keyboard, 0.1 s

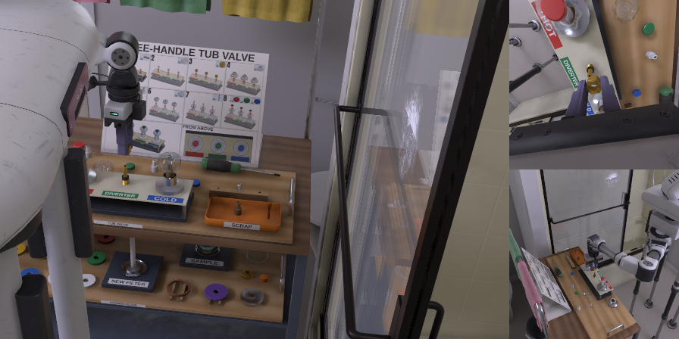R -241 700 1222, -1 100 -1, 18 1 98, 21. Base. Camera 1700, 3 52 85, 100 -7 0

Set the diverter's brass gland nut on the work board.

> d2 f10 w17 x6
